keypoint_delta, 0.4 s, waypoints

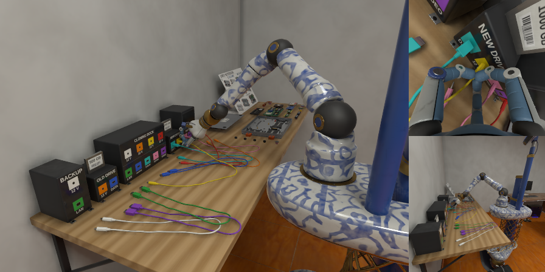R -117 453 1188, -67 66 34, 10 -37 92, 2, tips 0 -12 132, 5 2 129, -9 6 132. Base. Camera 494, -1 34 94, 100 4 0

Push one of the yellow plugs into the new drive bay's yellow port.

R502501499497505484501491518t500493501i510507503m492504501 B500500500
